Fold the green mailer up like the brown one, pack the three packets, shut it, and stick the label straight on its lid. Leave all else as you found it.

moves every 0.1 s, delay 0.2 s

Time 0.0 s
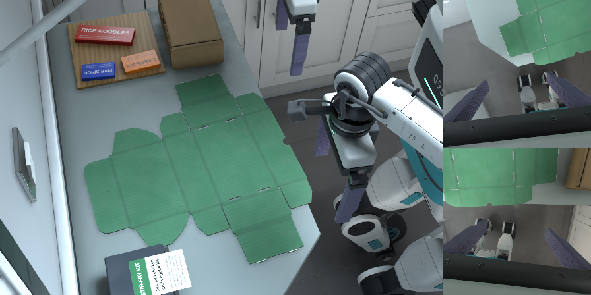C553 R537708468500600500484500599128e572653533 L550706381500600500484500599128e604651331

hold
B505500500
B518500500
B534500500
B545500500
B548500500
B541500500
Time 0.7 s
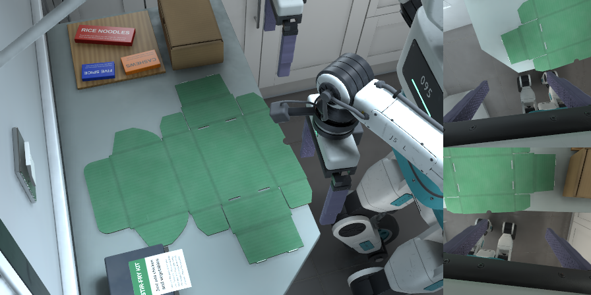C553 R527708466500600500484500599128e565652532 L540706380500600500484500599128e597651330

B527500500
B511500500
hold
hold
hold
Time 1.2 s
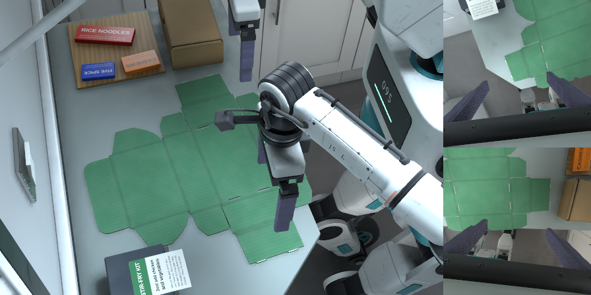C553 R511708464501600500484500599128e547653528 L524706377500600500484500599128e579651327

hold
hold
hold
R484515500499498500460 L491515500501498500460
R467530501498496500460 L481531501502496500460
R459536501498495499460 L477538501502495500460
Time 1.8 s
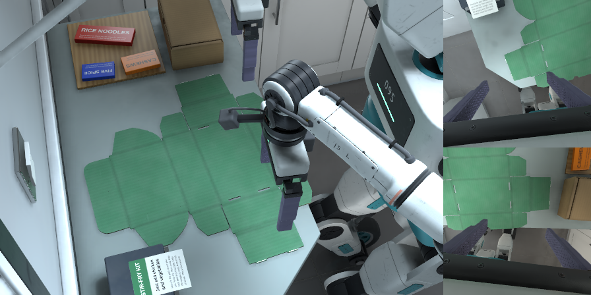C553 R512708464500600500484500599128e547652529 L525706377500600500484500599128e580651327

R461535501498495499500e482517493 L478537501502495501500e487511501
R462534501498495501500e483516491 L479536501502495502500
R462534501498495501460e483518491 L478535501502495502460
R461535501498495501460e482520489 L478536501502495501460
R461535501498495501460e482521487 L478536501502495501460
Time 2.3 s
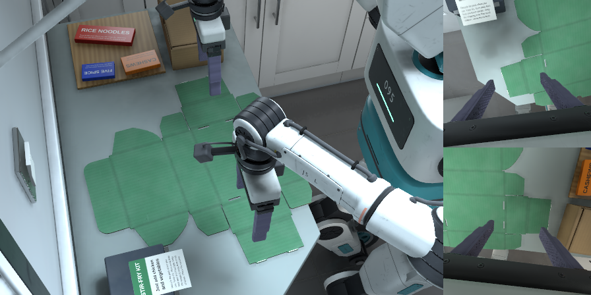C553 R492726464502600497475504597090e537662525 L514725378499600503475497597089e572657327

R462534500498495500460e482523484 L478536501502496501460
R464532500498496500469e484522483 L480533501502496501469
R477520500 L488520500
R492506500 L497506500
hold
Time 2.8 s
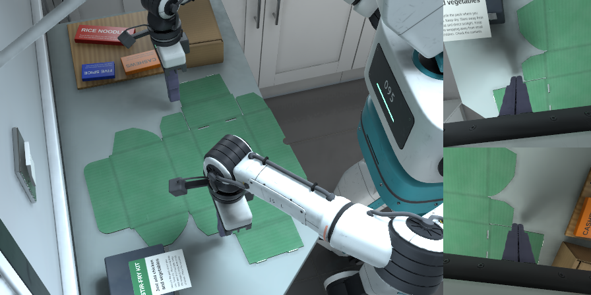C553 R472744464504600493467508594000e527674517 L502744378498600507467493594000e563666329

R501499500500500501500
R500500500 L499500500500499500500
hold
hold
hold
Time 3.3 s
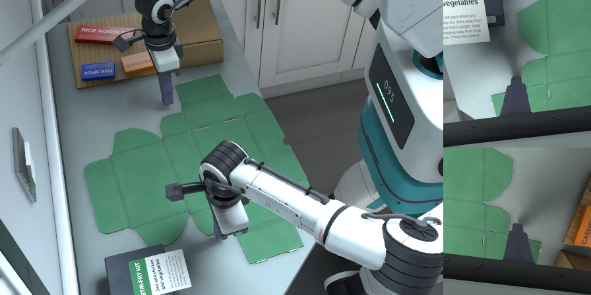C553 R470746464503600493466508594000e527675516 L501746378497600507466492594000e563666329

hold
R500507499 L500507500
R500514499 L500514500
R500517500 L500517499
R499515500 L500515499
R500509500 L501509500
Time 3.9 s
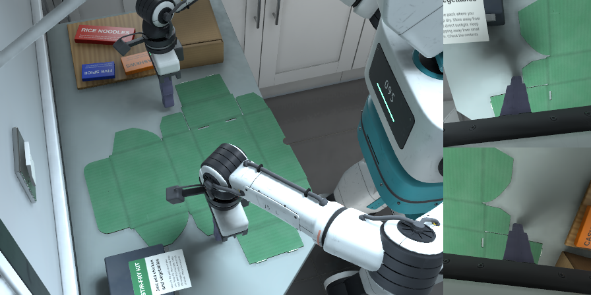C553 R470749464503600493466508594000e526676516 L501749378497600507466492594000e562668329

hold
hold
R502503494 L499503506
R504502489499499500500 L498502511
R504501488 L497501511
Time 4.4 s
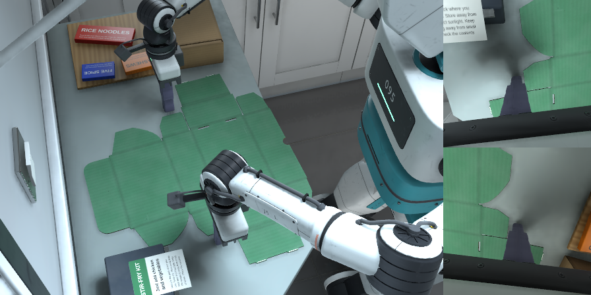C553 R470752464502600493466508594000e526678516 L501752378497600507466492594000e562669329

R502499494 L498499506502500500500
R503491494496500498500 L498491505504500501500
R503482491493500497500 L497482508507500503500
R505478488488500496500 L496477512512500505500
R506480484485499495500 L495479516515501506500e513502484
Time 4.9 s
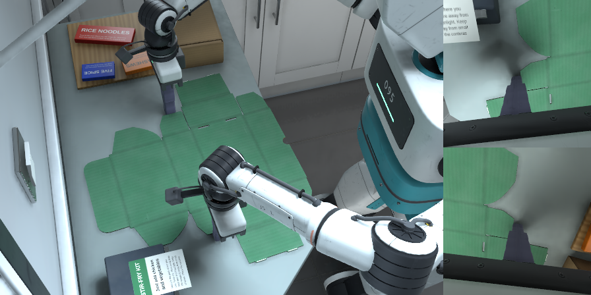C553 R471751462503600492466509594000e526678516 L500751380498600508466492594000e561669330

R507485481484499494500 L494483519516501505500e511504486
R507488479485499494500 L493487521515500505500
R508493478488500495500 L493492522512500504500
R508496478491500497500 L493496522509501503500
R508502478494500498500e498500497 L493502523506501501500
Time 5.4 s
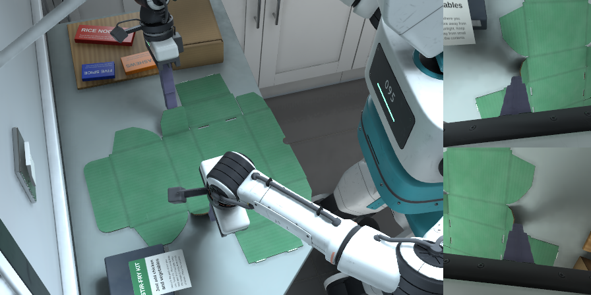C553 R473740455511594469467533589000e526679519 L498740387488595531467467589000e567670322

R508506478e498500495 L493506523503500500500
R507512479e496503493 L494512520501500500500
R507517482e496503493 L494517518
R505521485503499500500 L495522516497500498500
R504522486504499500500 L496526513495500497500
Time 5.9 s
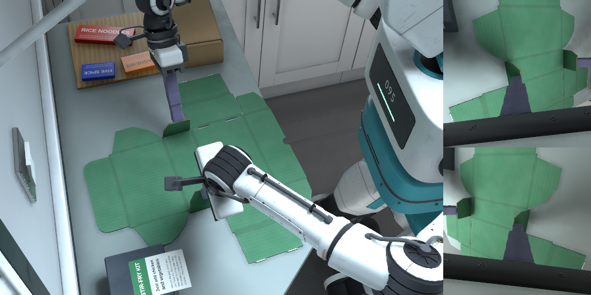C553 R477739443514590459469543585000e526680518 L494739398484590540469457585000e563672325

R505517486505500502500 L495517514495500498500
R505516488506500503500 L496516512494500498500
R502510492 L497510508
R501504497
hold
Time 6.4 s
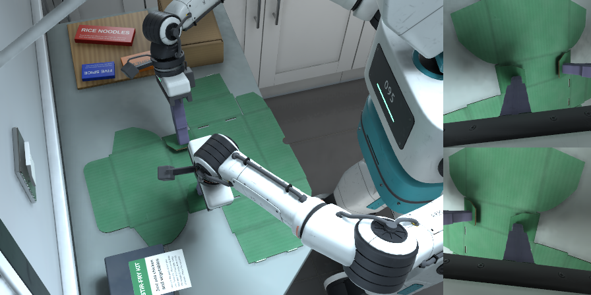C553 R480749436512594467467535588000e524681512 L491749406488594533468465588000e555674335

hold
R498487506503500500500 L502487494497500499500
R495472513506500502500 L505472487493500498500e506480506
R494463518508501503500 L506463483492500498500e508476507
R497466520508500503500 L510465483492501497500e509480505
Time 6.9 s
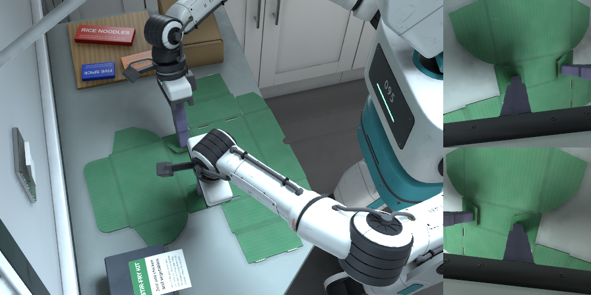C553 R480748436512595470467532589000e524679511 L491748405489595530467468589000e555672336

R507479528508500502500 L522479482493501497500e514483496
R518492537507500502500 L537493483493500497500
R527501539506500502500 L545502486494500498500
R531507537504500501500e520494539 L547507490495500498500
R533513533503500501500e521497537 L547512494
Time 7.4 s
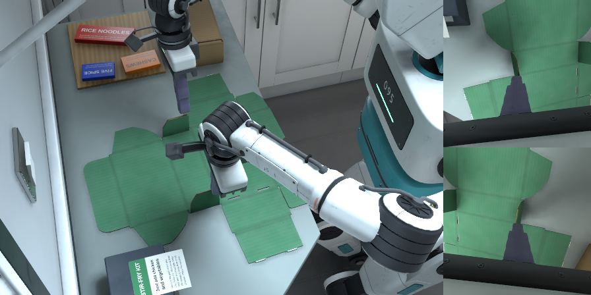C553 R482734450506598484466517592000e529670516 L502734396494598516466483593000e562662335

R535515530503500500500 L547514498498500499500
R536515530503500500500 L547516499497500499500
R536515530502500500500 L546516500497500498500e514494492
R536516529502500500500 L546515500498500498500e513494494
R534515526503500500500 L543514500e512495494
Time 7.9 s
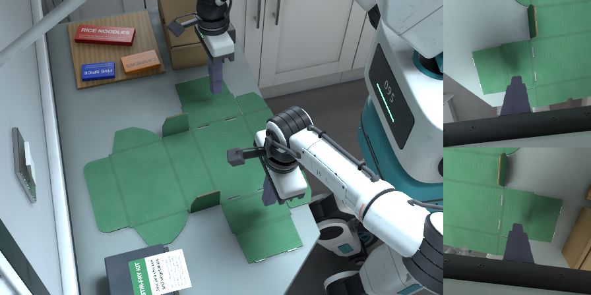C553 R500741469503599490466511593000e541670537 L528741393495599510466489593000e573658326

R521509516 L527509499499500499500e506498497
R507503506
hold
hold
R500506500 L500507501
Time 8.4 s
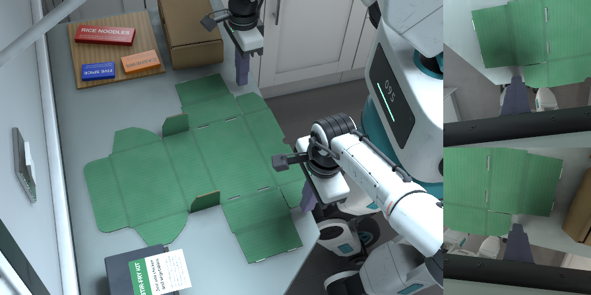C553 R513746480502600492466508594000e550674550 L545746393496600507466492594000e578656324

R500513500 L499513501
R500516501 L499516501
R501514500 L499514502500501500500
R502508494 L498508506
R503502490 L496502510
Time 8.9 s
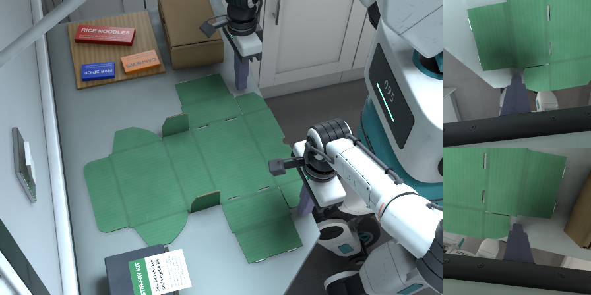C553 R513751480503600493466508594000e549676549 L544751394497600507466492594000e575658324

R503501491 L496502510
R502499495498500499500 L497499507
R502491495496500498500 L497491506505500501500
R503482493493500497500e507498505 L496482508508500503500
R504478488488500496500e510501509 L495478512512500505500
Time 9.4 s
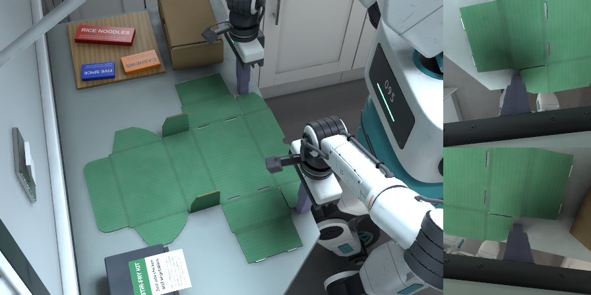C553 R514752478502600493466507594000e547676548 L544752396498600506467494594000e572658327

R505480484484500495500 L494480515516500506500
R506485482484500495500 L493483519517500505500e517511480
R507489480485500495500 L492487521515500505500
R507493479488499495500 L492492522512500504500
R507497478491499496500 L492496522510500503500
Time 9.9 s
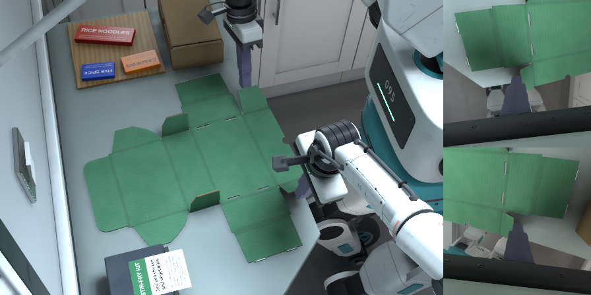C553 R516742473509596474468527591000e552677553 L542742400491596526468473591000e581661318

R508502477494500498500 L492502522506500502500
R508506478497500499500 L492506522503500501500
R507512480e491497492 L493512520
R506517482e491495491 L494517517499500499500
R505521485503500500500 L495521514496500498500
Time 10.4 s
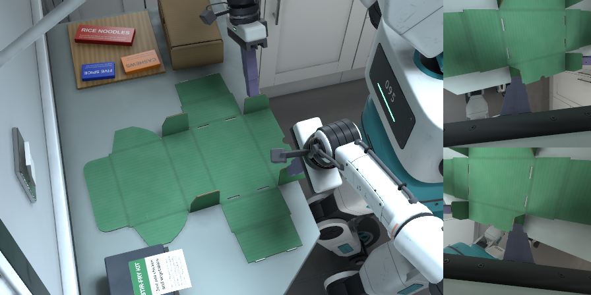C553 R520738462514591460469542585000e551679552 L538738412485590540470457585000e578662318

R504521485504500501500 L493520516496500498500
R505517486505500502500 L495517514495500499500e480491528
R505516488506500503500 L496516511494500499500e483491528
R503510493 L497509507e490495518
L499503503
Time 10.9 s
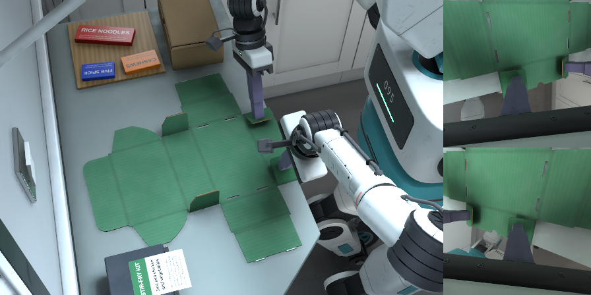C553 R523748453513593465469538587000e544676545 L535748421488593535468463587000e567660330

hold
hold
R499492503502499500500 L501487495497500499500
R497481508504499501500 L503471487494500497500
R496475511505500502500 L505463483492500497500
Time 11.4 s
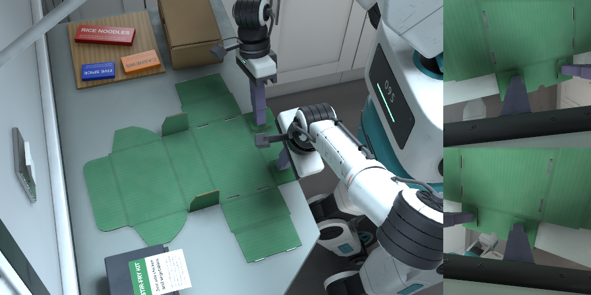C553 R523749452511594469468533589000e543674543 L534749422489594531468467589000e565658335

R496475511505500502500 L502466485492500497500
R496477512505500502500e507486498 L486480496492500497500e496490517
R497478512506501503512 L471496506492501497511e481496532
R501486512506501506500 L466507511492500498500e475502536
R505494510505501509523 L468512510493500499540e477505534
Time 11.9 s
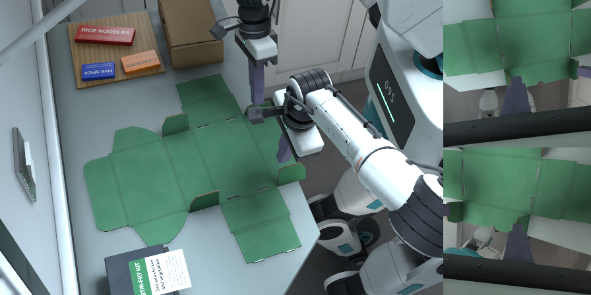C553 R521737458507597478467523591000e545669542 L531734416494598517467482593000e568653337

R508498509504501510500 L475515506493500501540
R508500508504500510511 L482518502493500502540
R508501508504500511500 L485520501493500503540
R507501507503501510500 L487520501494499503536
R505501505502501506500 L492512501496499502500
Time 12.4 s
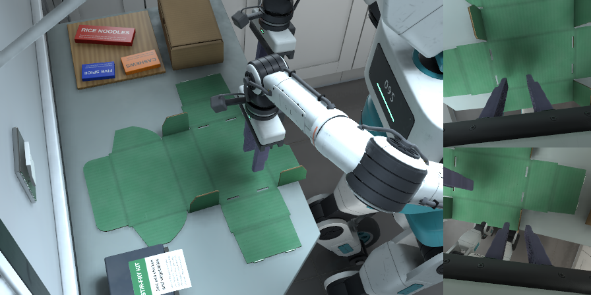C553 R524734463490599487465509593034e551664544 L517742420495600503467496594052e557655354

hold
hold
hold
R499509498 L500508500
R497517497 L500516499500501500500
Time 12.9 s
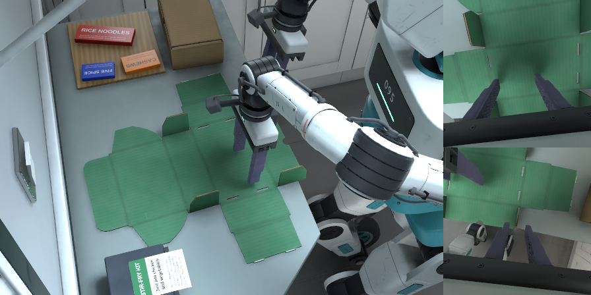C553 R526734465482598489466504594034e554663546 L514746420493600497466500594077e554656359

R497521497 L500520499
R497519497 L500518499
R498512498 L500512500e498503502
Le499502502
hold
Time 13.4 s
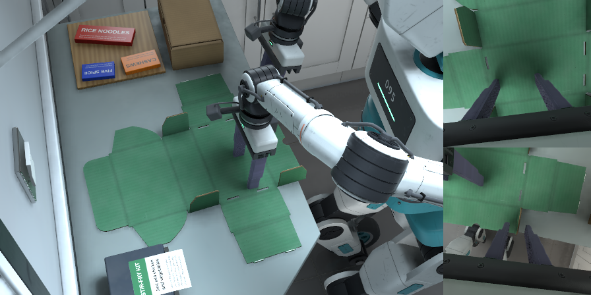C553 R525743463482598489465504594034e550664544 L514751420493600498467500594077e552659359

R499500500500501500466
Re502497500
hold
hold
hold
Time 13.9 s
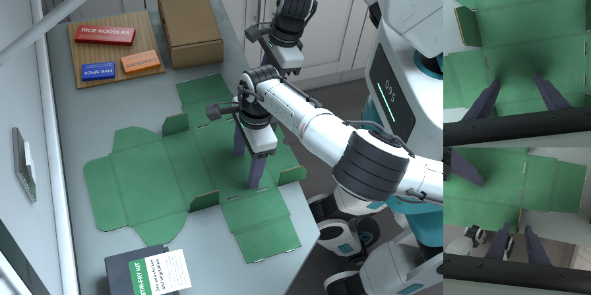C553 R525743463482598489466504594034e550664543 L514751420493600498467500594077e553658360

hold
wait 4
R498500499
R497500499
hold
hold
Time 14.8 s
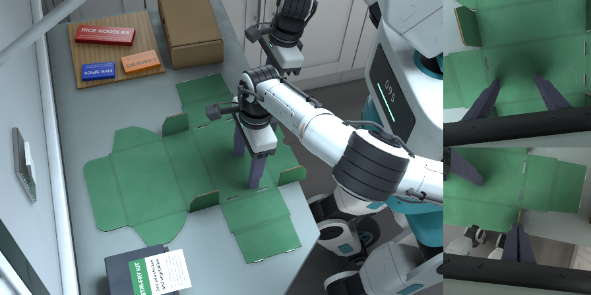C553 R525743463482598490466504594002e550664543 L514751420493600498467500594077e553658359

R494497499502500492508
R491493498504499485500
R489493497506499483500
R488493496506500484500
R488494495505500483500e480498471
